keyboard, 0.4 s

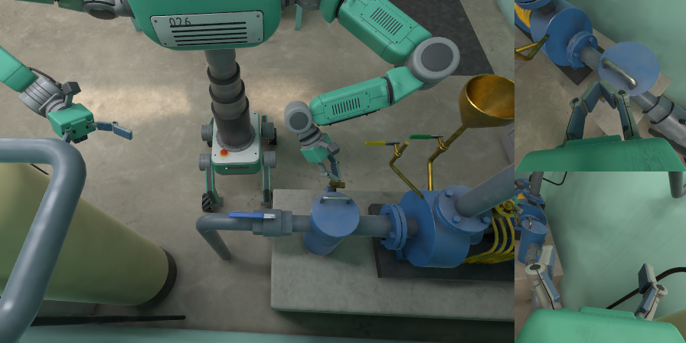R -353 500 320, 77 7 -63, -56 -38 -73, 116. L 200 746 364, 54 69 -49, -65 -3 -76, 0. Base. Camera 1553, -4 89 46, 100 4 0

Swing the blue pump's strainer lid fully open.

L> d5 s2 i3 e15 l3
